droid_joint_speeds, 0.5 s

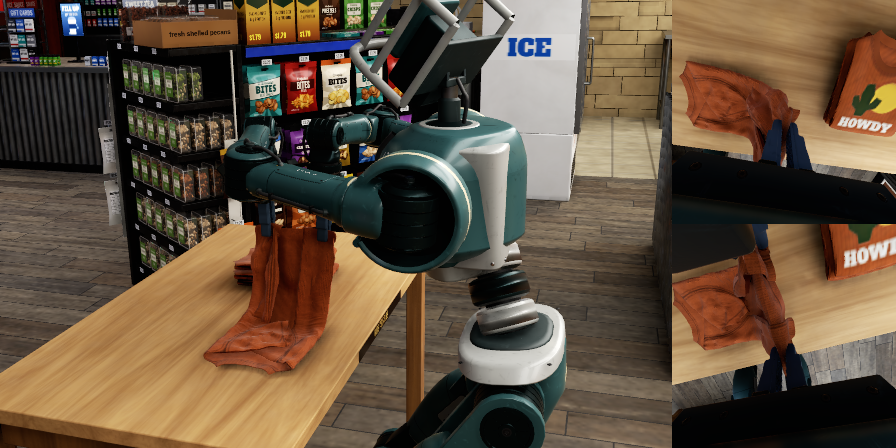R joints 90 49 -80 136 95 -97 90, 310 -154 188, 4 0 -100, -5 -100 0, 7. L joints 95 -16 -88 59 -85 93 71, 435 -157 189, -3 0 -100, -7 -100 0, 8. Torso joints 330. Base. Camera -203 1334 688, 30 -91 -29, -95 -30 -2

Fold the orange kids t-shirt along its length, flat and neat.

[-0.06, -0.19, -0.10, -0.05, -0.13, 0.00, 0.13, 0.94, -0.08, 0.21, -0.03, 0.27, -0.04, -0.11, 0.06, 0.94, 0.000, 0.000, 0.000, 0.000]
